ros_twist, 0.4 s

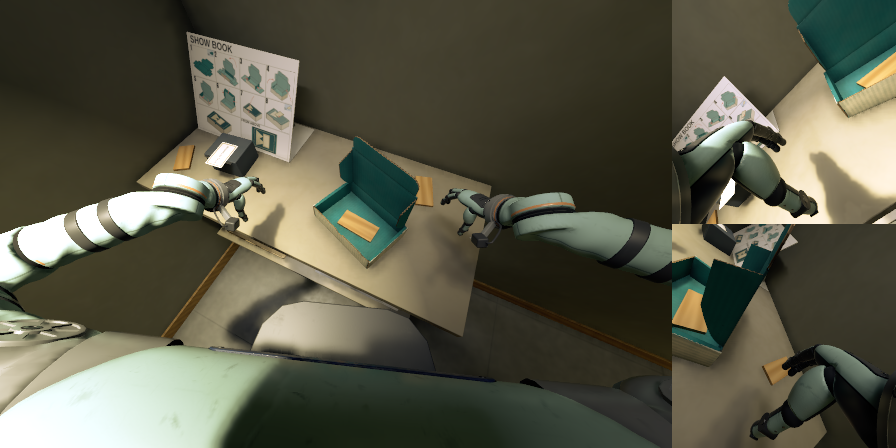R 414 -249 123, 7 2 -100, 94 34 7, 73, tips 13 -4 105, 17 82 105, 3 82 106. L 403 252 126, 8 -2 -100, -96 26 -9, 73, tips 13 4 104, 18 -82 105, 3 -82 106. Base. Head 6 56. Camera 108 7 602, 47 5 -88, 10 -100 -1

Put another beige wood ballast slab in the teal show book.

right_twist: {linear: {x: 0.085, y: 0.010, z: -0.025}, angular: {x: -0.05, y: 0.03, z: 0.68}}
right_gripper: {position: 0.073}
right_thumb: {thumb_x: 0.000, thumb_y: 0.000, thumb_z: 0.000}
right_index: {index_x: 0.000, index_y: 0.000, index_z: 0.000}
right_middle: {middle_x: 0.000, middle_y: 0.000, middle_z: 0.000}
left_twist: {linear: {x: 0.000, y: 0.000, z: 0.000}, angular: {x: 0.00, y: 0.00, z: 0.00}}
left_gripper: {position: 0.073}
left_thumb: {thumb_x: 0.000, thumb_y: 0.000, thumb_z: 0.000}
left_index: {index_x: 0.000, index_y: 0.000, index_z: 0.000}
left_middle: {middle_x: 0.000, middle_y: 0.000, middle_z: 0.000}
cmd_vel: {linear: {x: 0.000, y: 0.000}, angular: {z: 0.000}}
head: {pan: 0.00, tilt: 0.00}
